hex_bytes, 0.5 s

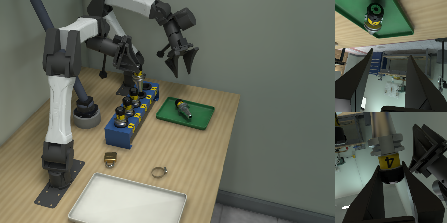R -96 666 1157, 94 32 -9, 9 2 100, 33. L 74 724 1227, 36 73 -58, 85 -1 52, 54. Camera 851, 1 60 80, 100 -2 0

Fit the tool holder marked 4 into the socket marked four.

8437DA84481587484BB24800800800800800800464
